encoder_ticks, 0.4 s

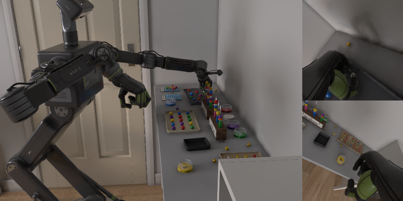R joints 82 80 -58 132 81 -81 43, 391 -285 239, 0 1 -100, 99 16 0, 13, tips 17 27 106, 18 67 107, 7 44 74, -10 40 66, -21 39 60. L joints 65 49 -65 52 37 -80 86, 567 564 10, -1 -1 -100, -16 -99 1, 7, tips 17 -31 107, 18 -63 108, 6 -43 74, -10 -40 66, -21 -39 59. Torso joints 374. Base. Camera 729 -1329 660, -24 91 -34, 97 25 -4
2983,2964,1393,3551,2967,1122,2533,13,17,27,106,18,67,107,7,44,74,-10,40,66,-21,39,60,2782,2605,1307,2640,2470,1139,3029,7,17,-31,107,18,-63,108,6,-43,74,-10,-40,66,-21,-39,59,374,0,0,2048

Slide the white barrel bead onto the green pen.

2983,2964,1393,3551,2967,1123,2534,13,17,27,106,18,67,107,7,44,74,-10,41,65,-21,39,60,2774,2599,1308,2631,2466,1151,3034,6,17,-34,107,18,-61,108,6,-43,74,-10,-40,65,-21,-39,59,374,0,0,2048
